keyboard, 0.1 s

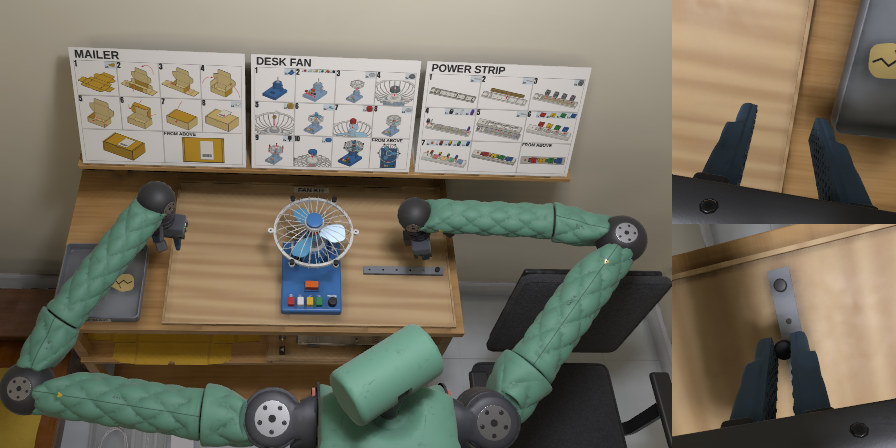R 369 1641 944, 31 95 1, 2 1 -100, 11. L -327 1563 898, 0 100 0, -100 0 8, 40. Camera 1762, 6 85 53, 100 -7 0

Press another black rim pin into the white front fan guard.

R> a4 r23 x11
